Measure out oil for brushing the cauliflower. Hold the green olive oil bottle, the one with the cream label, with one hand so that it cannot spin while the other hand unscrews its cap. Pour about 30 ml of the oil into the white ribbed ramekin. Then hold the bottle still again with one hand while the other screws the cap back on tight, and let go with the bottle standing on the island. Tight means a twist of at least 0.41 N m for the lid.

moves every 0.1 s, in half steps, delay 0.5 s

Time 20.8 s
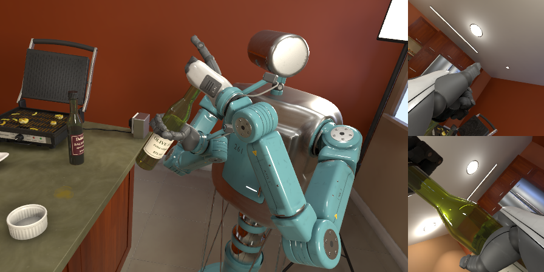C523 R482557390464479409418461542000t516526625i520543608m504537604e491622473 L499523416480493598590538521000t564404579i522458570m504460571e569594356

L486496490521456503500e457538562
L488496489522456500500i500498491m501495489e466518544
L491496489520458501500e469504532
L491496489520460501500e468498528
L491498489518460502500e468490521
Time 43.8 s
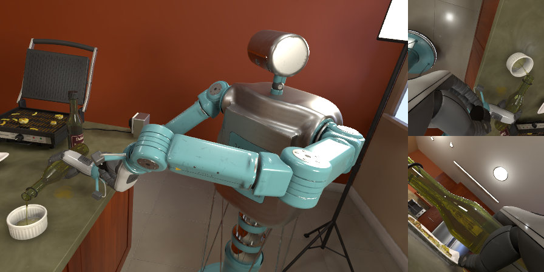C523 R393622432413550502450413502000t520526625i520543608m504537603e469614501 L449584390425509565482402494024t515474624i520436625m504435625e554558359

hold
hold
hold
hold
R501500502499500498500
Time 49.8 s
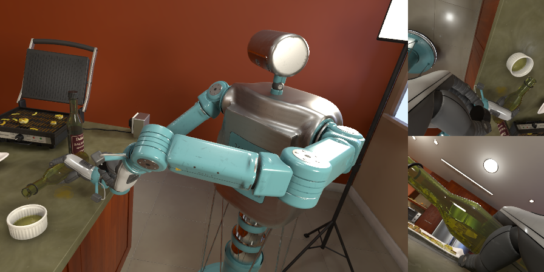C523 R393625431412548493452414517000t520526625i520543608m504537603e471616499 L449584390425509565482402494023t515474624i521436625m504435625e554558359

hold
hold
hold
hold
hold
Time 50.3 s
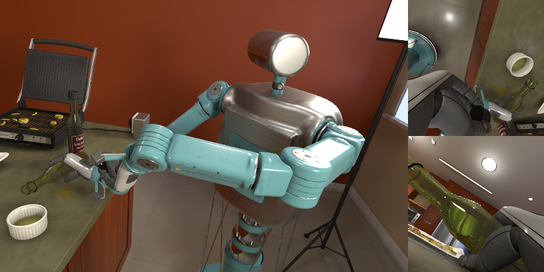C523 R393624431412548492452414519000t520526625i520543608m504537603e471616499 L449584390425509565482402494023t515474624i521436625m504435625e554558359

hold
hold
hold
R502490499496500498500
R502480499492500498500
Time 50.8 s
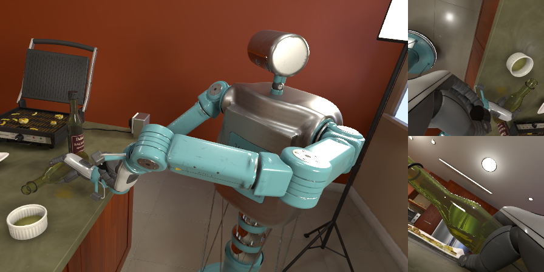C523 R393624431412548493452414519000t520526625i520543608m504537603e471616499 L449584390425509565482402494023t515474624i521436625m504435625e554558359

R503462501484500501500
R504446499477500501500 L502498499
R517430493471494503500 L508490502497500499500
R534422487466488503500 L518478502494498499500
R554420484467484505500e496500519 L532464505488498496500
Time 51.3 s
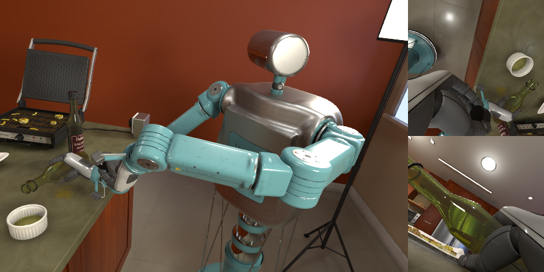C523 R393623431413548491451415521000t520526625i520543608m504537603e471616499 L449584390425509565482402494023t515474624i521436625m504435625e554558359

R567424478473480506500e498500518 L543450508484498494500
R576428474477476508500e501502516 L554436510478498493500
R580434472479474509500e503504512 L563426512475496490500
R582438472482474509500 L568420513473496489500
R582440472482472509500 L568420513473496489500e540416510
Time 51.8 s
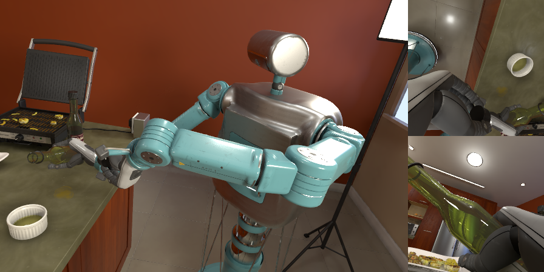C523 R398608429412542475452421538000t520526625i520543608m504537603e471616501 L452581391424512564482402496023t515474624i521436625m504435625e555556358

R583438470482472509500 L568420513475496490500e543418515
R581438471482474509500 L568420513475496490500
R583438470482474509500 L568422513473496489500
R583440470482472509500 L568420513473496489500
R581440471482472509500 L566420514473496489500
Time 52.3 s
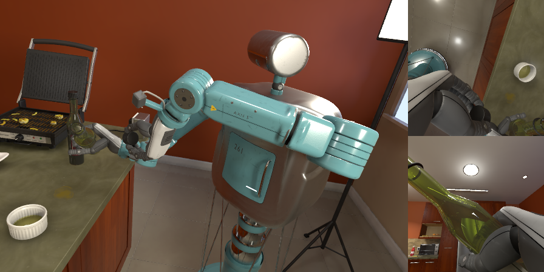C523 R418590421418527449449426543000t520526625i520543608m504537603e471616505 L467564393424531557474405516023t515474624i521436625m504435625e565539355

R581440471482472509500e501496476 L568420515473496489500
R580440469482472509500e500494471 L568422515473496489500t504469489m501510496
R580440469482472509500e501496466 L566422514473496489500
R580440469482472509500e505496461 L566422514475496490500
R578442470482474509500e506494458 L564424513475496490500
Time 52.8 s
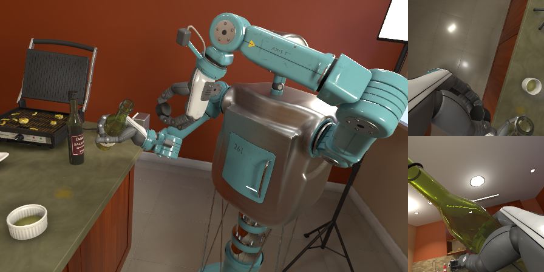C523 R440573412432510428445428543000t520526625i520543608m504537603e473618502 L485544395425550544464414536023t515474624i521436625m504435625e575520361

R567448475486478507500e504492462 L556434513477498491500
R553460479489482505500e502492467 L545448511483498492500
R535472484493488504500 L529466507488498496500
R521484489495492503500 L517480503493498497500
R509492496 L508490502496500498500
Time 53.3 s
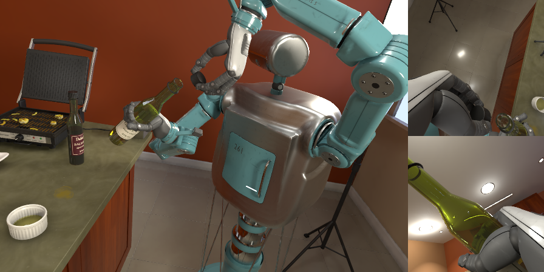C523 R462557404451491413441430541000t520526625i520543608m504537603e474617494 L502525398429565528455428553024t515474624i521436625m504435625e583506371

hold
hold
R500498500503500501500
hold
hold
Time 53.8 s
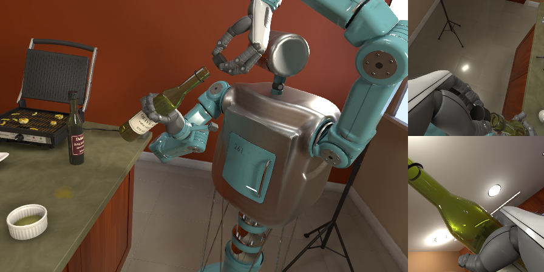C523 R473549399463481409439432540000t520526625i520543608m504537603e475616486 L512515400432571518451438561024t515474624i521436625m504435625e587499379

L496504501
L490508499
L483514499
L481516500
L479520502
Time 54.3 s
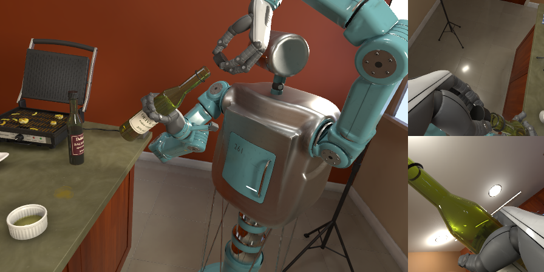C523 R473549399463481409439431539000t520526625i520543608m504537603e475616486 L512514400432572518451438561024t515474624i521436625m504435625e587499380

L481520503
L482518505
L486516504
L491512504499500498500
L494508502
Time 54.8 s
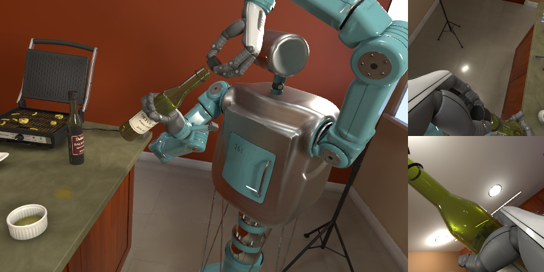C523 R473549399463481409439431539000t520526625i520543608m504537603e475616486 L508517400433572518451438561024t515474624i521436625m504435625e584500379

hold
hold
L500500500
hold
hold
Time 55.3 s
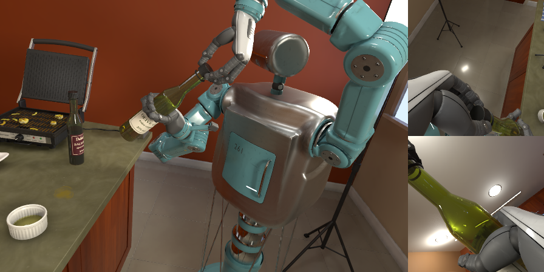C523 R473549399463481409439431539000t520526625i520543608m504537603e475616486 L504522401433572518450439561024t515474624i521436625m504435625e581501379

L499500503486516504500
L499500503469534508500e521494498
L498498501451552513500
L498498501437566517500t502469489
L499498503431574519500
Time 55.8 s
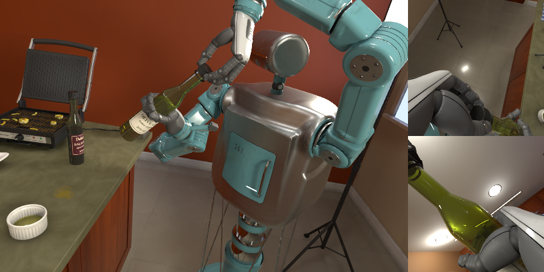C523 R473549399463481409439431539000t520526625i520543608m504537603e475616486 L504522401433572518450439561023t515474624i521436625m504435625e581501379

L499500503428576518500
L499500503428576518500e534538442
L501500504429576520500
L499500503431576519500
L501500502429576520500
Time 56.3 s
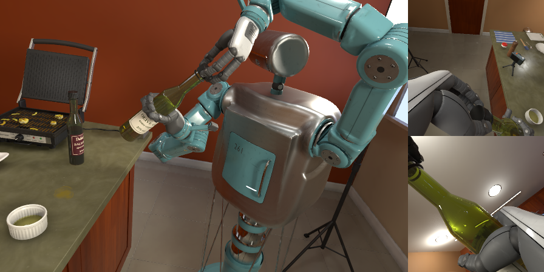C523 R473549399463481409439432539000t520526625i520543608m504537603e475616486 L503521401433572518489466593023t516474624i521436625m504435625e587500377

L502502503429576520500e545564442
L502502503428576518500
L501504502430576517500
R500500500503500501500 L501504502433574518500
L500504500440566518500e521546477
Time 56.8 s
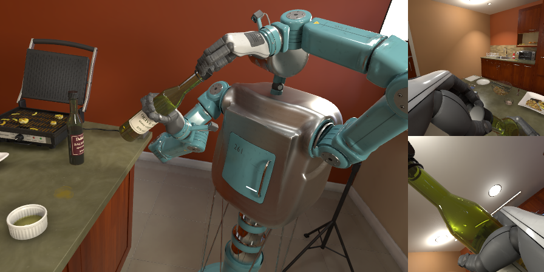C523 R473549399463481409439431539000t520526625i520543608m504537603e475616486 L503521402433572518553529579023t516474624i521436625m504435625e597510363

L500502500448558515500
L500500500452554515500t501469489e482540480
L500498500451554513500e449558474
L499502498449556514500e421572475
L499504498445558515500
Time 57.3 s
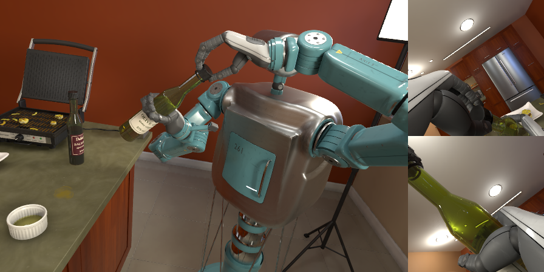C523 R473549399463481409439431539000t520526625i520543608m504537603e475616486 L504522403433573518574568501023t516474624i521436625m504435625e606527350

L500502500439566516500
L503502501433574518500
L502502499428578518500
L500502500433574518500
L501502502444562513500
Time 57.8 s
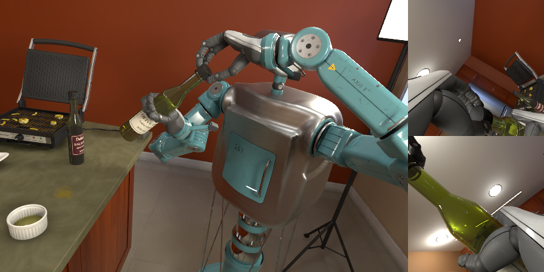C523 R473549399463481409439431539000t520526625i520543608m504537603e475615486 L504522402433572518550562439024t515474624i521436625m504435625e599539345

R503498501 L503500501453550512500
L502500499453548512500e459456536
L500500500448552512500
L500500500448552512500
L500500500452550510500e468460542
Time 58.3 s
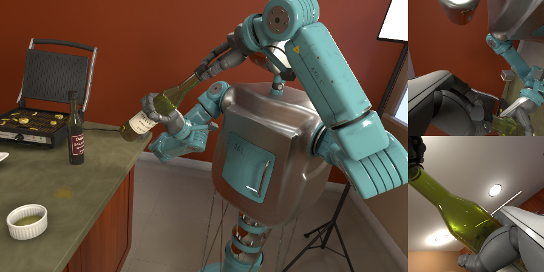C523 R473549399463481409439431539000t520526625i520543608m504536603e475616486 L504523402433571519490516402024t515474624i521436625m504435625e577542348

L502500499456546510500t496470489m500508497
L500500500461542509500t493470488i500522491e489460534
L500500500465536509500e506454527
L499500498469530508500t489470489i500524491m501505498e514458522
R500498500504496499500 L502500499476524506500e514466517
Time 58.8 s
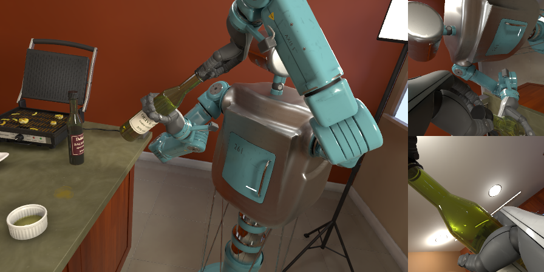C523 R473549399463481409439431539000t520526625i520543608m504536603e475616486 L504523402433571519449473418023t520474625i520436626m504437625e566533358

R500498500 L502500499482520505500t486472489m502505498
L500500500488512503500t485472489i501526490
Lt483472489
hold
Lt482472488
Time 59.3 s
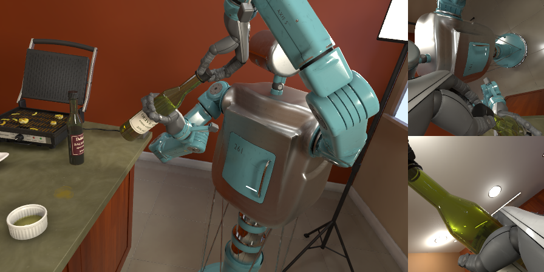C523 R473549399462480409440431540000t520526625i520543608m504536603e475616486 L504523401433572518431448450021t525472624i519434626m502438624e564523365

hold
L500500500491510504500e509486506
L500500500480522506500e512476514
L500498500480520506500
L500498500488512503500
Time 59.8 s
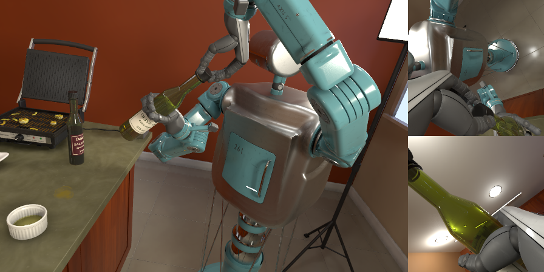C523 R473549399463481409440431540000t520526625i520543608m504536603e475616486 L504523401433572518429445457021t525472624i518434626m503438624e565520367

L500500500t486473489i501522491m502511496
hold
Lt494475490i501510496m502519492
L501498504500500500500t497486495i501498502m501515495
Lt499498499i500495502m499504499
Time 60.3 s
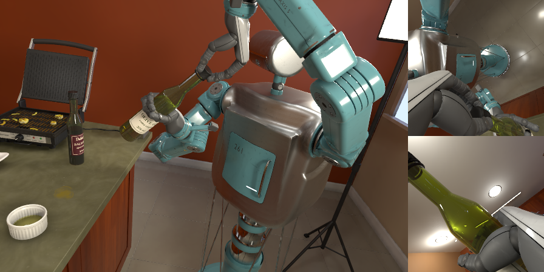C523 R473549400463480409439431540000t520526625i520543608m504536603e475616486 L504523401433572518426440469021t520471624i519437625m503435625e566517369

Lt500502500i499495502m499500500
Lt499502500i499496501m499499500
Lt499502500i500496501m500499500
Lt499503500i500495501m500498500
Lt500508500i500485503m500495499
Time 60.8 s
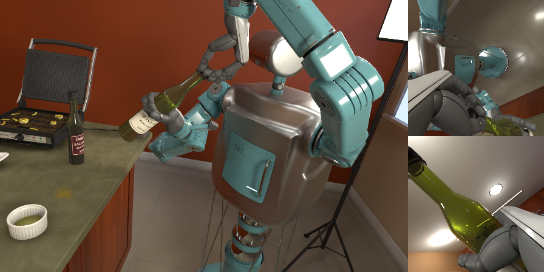C523 R473549400465480408438432538000t520526625i520543608m504536603e475616487 L504523401433572518426439471008t511466623i521455619m505430627e566517369

Lt502514501i500472505m500490498
Lt503517501i501461503m500485497
Lt503513501i501464500m500490498
R502498499503504501500 Li501487500m500498500
Li501504501m500503501
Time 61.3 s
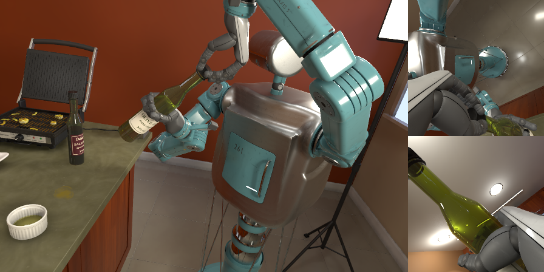C523 R473549400466480408438431538000t520526625i520543608m504536603e474616487 L504523401433572518426439471017t511470623i520450620m504427627e566517369

R500498500 Li500509502
Li500506501m500502500
hold
R500498500500500500500
hold
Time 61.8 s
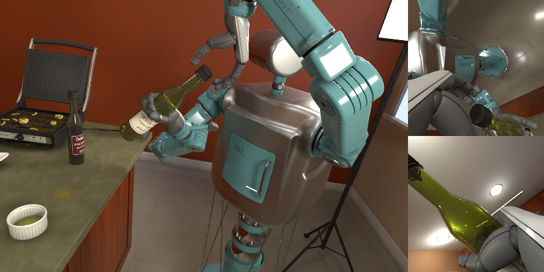C523 R473549399464481409439431538000t520526625i520543608m504536603e475615486 L504523401433572518426439471063t514489624i521408624m504414625e566517369

hold
L509492499
L517482496503498501500
L524474494512486497500
L529472493523474492500
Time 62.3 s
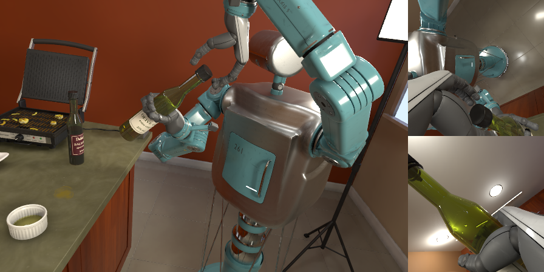C523 R473549399464481409439431539000t520526625i520543608m504536603e475615486 L504523401433572518426439471058t515490624i521416625m504416625e566517369

L524476496526458485500e522492493
L514482500526448478500e516488499
L507488503524442470500e504488507
L502490503523444466500e498492511
L499490503525446465500
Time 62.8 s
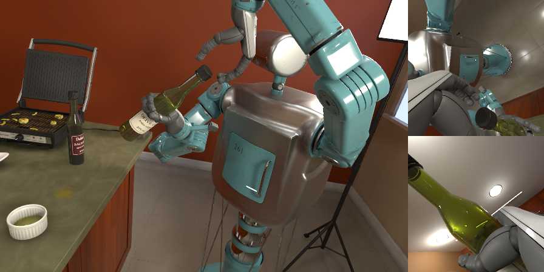C523 R473549399464481409439431539000t520527625i520543608m504536603e475616486 L508519400433572518427442463058t515489624i521416625m504416625e568516369

L499486503526448464500
L498484501529450460500
L497482499530452459500
L493482497532454458500
L491484494534456456500
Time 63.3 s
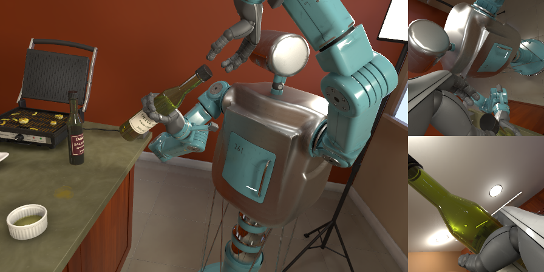C523 R473549399464481409439431539000t520527625i520543608m504536603e475615486 L511515400446584506445471422058t515489624i521416625m504416625e570514369

L488486489538460456500e466526503
L486490485542462458500e467536490
L483496482544464457500e474542481
L481500479545466459500e483548470
L480504477549470461500e489562457
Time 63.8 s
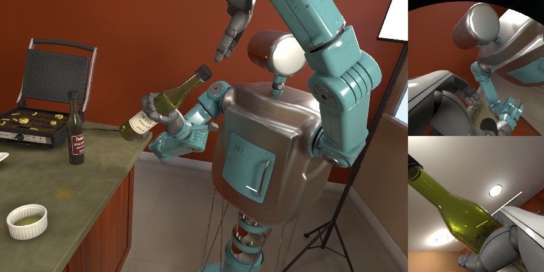C523 R473549399464481409439431539000t520527625i520543608m504536603e475615486 L511511400476596514481509402058t515489624i521416625m504416625e566514373

L484510475551472462500e499582443
L485518474552472463500e508602435
Re499498498 L487524473555472467500e512620437
L489528476558474469500e517638446
L493534478561476472500e520650461
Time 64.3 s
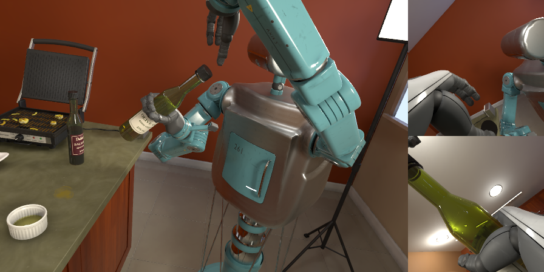C523 R473549399464481409439431539000t520527625i520543608m504536603e475616486 L508510397503588547523545414058t515489624i521416625m504416625e559523370

L496538483562478474500e528658477
L500540488564478477500e538654489
L503544493564478482500
L504544495565478486500
L506544501566478488500e554640534
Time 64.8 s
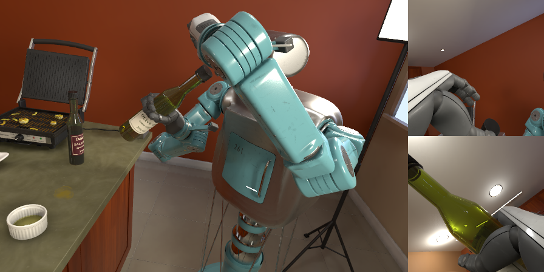C523 R473549399464481409439431539000t520527625i520543608m504536603e475616486 L504514392510552585557566452058t515489624i521416625m504416625e560550355

L509540506564478492500e549632549
L510534508554480495500
L510526508545482499500
L506516506531488499500
L505508504519494500500
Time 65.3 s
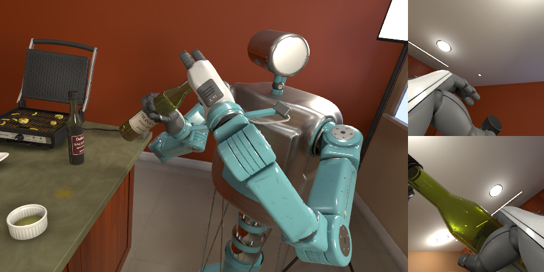C523 R473549399464481409439431539000t520527625i520543608m504536603e475615486 L504522390495497600574567505058t515489624i521416625m504416625e571588353

L501504502
hold
hold
hold
Lt501500500
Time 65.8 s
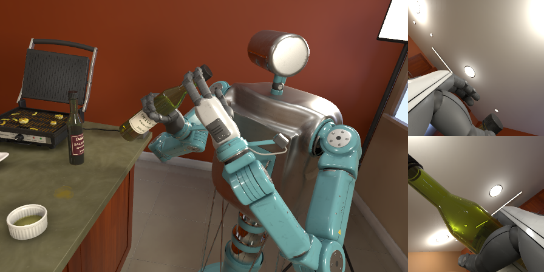C523 R473549399464481409439431539000t520527625i520543608m504536603e475615486 L505528391480459589572555542058t515489624i521416625m504416625e581613364

L501500502t516492501i501490499m500496501
Lt542471494i502472494m500481502
Lt552448478i504457485m500456496
Lt536433461i505454474m501444481
Lt496432455i503475483m501459481
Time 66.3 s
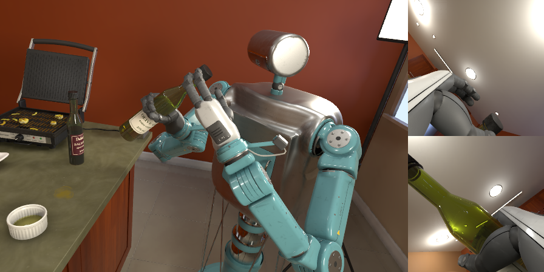C523 R473549399464481409439431539000t520527625i520543608m504536603e475615486 L505528391480457588572554543058t515489624i521416625m504416625e582614365

Lt483456470i501489490
Lt489483487i501494494m500492493
Lt497496497i500503502m500500499
Lt502501501i498527512m500518510
Lt503504503i497549510m500544513
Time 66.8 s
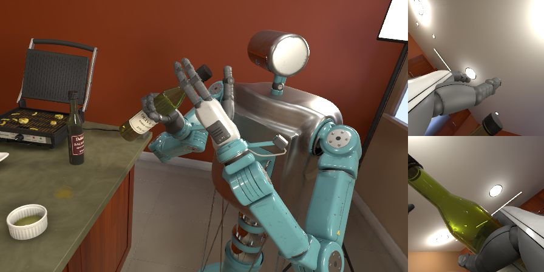C523 R473549399464481409439431539000t520527625i520543608m504536603e475615486 L505528391480457588572554543049t574428596i526365606m504363616e582614365

Lt501504504i497547500m500555503
Lt502503502i499530492m500541493
Lt504503500
Lt503502501m500506496
Lt502502501i500501500m500502499
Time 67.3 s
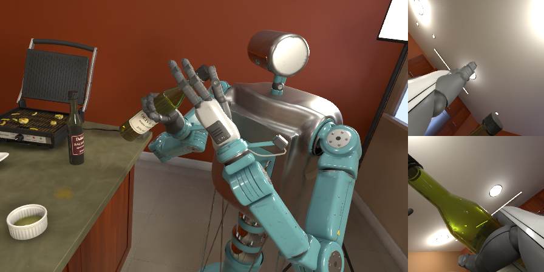C523 R473549399464481409439431539000t520527625i520543608m504536603e475615486 L505528391480457588572554543012t560399576i525379611m505364615e582614365

L501498502500498500500
L498496508503498501500
L497492517503498501500
L493486533504496499500
L490478547506492498500
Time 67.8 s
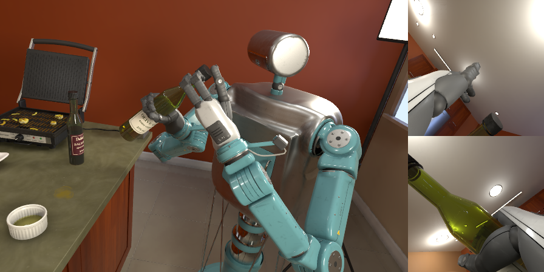C523 R473549399464481409439431539000t520527625i520543608m504536603e475615486 L505528391480457588572554543000t564404579i523419604m505415611e582614365

L488476555508492497500
L490474557506492498500
L490474557508490497500
L491476556508490497500
L495482547509488496500e485442469
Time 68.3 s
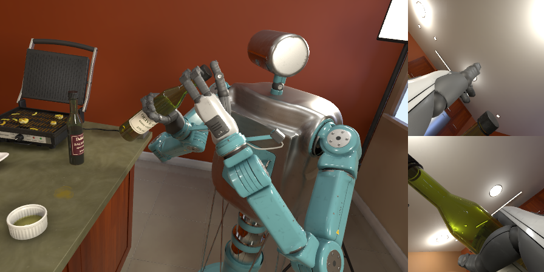C523 R473549399464481409439431539000t520527625i520543608m504536603e475615486 L504526396477455586571553547000t564404580i523419605m505416611e581614365

L498488537509488496500e482460483
L499494524508490497500e485474491
L501496516506494498500e488484496
Le493492500
hold
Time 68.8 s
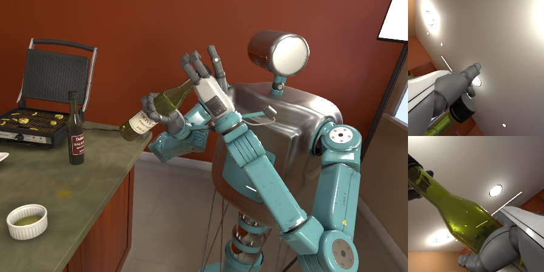C523 R473549399464481409439431539000t520527625i520543608m504536603e475615486 L501519410470450581568548556000t564404580i523419605m505416611e579601356

L500500500
hold
hold
Li499513493m500515492
hold
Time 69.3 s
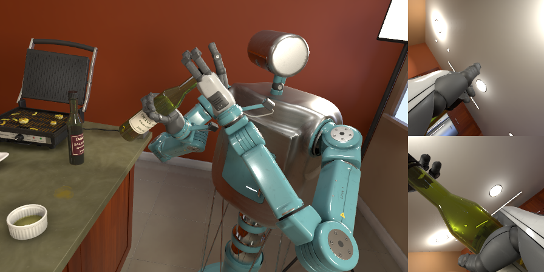C523 R473549399464481409439431539000t520527625i520543608m504536603e475616486 L501518415464446576565543562000t564404580i523419605m505416611e576595353

Li499512492m500513491
Li500510491m500511490
Li500509491m500510490
Li500498502m500509489
Lm500507489
